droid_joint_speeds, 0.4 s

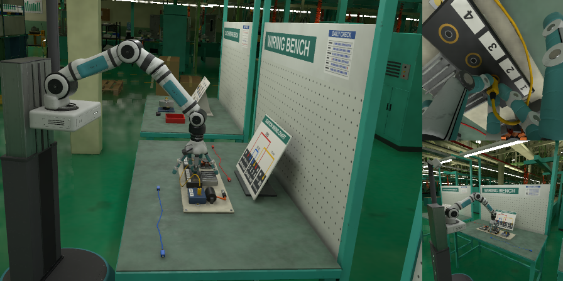R joints -1 56 81 6 44 -105, 675 31 879, -1 7 -100, -21 97 7, 8, tips 0 -12 146, 95 -31 143, 6 10 146, -6 11 146, -96 -31 142. Torso joints 763. Base. Camera 895 -1758 1531, -8 96 -27, 99 10 6

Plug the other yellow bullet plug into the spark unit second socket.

[0.00, -0.04, 0.01, 0.00, 0.03, 0.01, 1.00, 0.000, -0.058, 0.037, 0.036, -0.012, -0.025, 0.032, 0.045, 0.033, -0.032, 0.043, 0.033, -0.033, -0.012, -0.025, 0.000, 0.000, 0.000, 0.000]
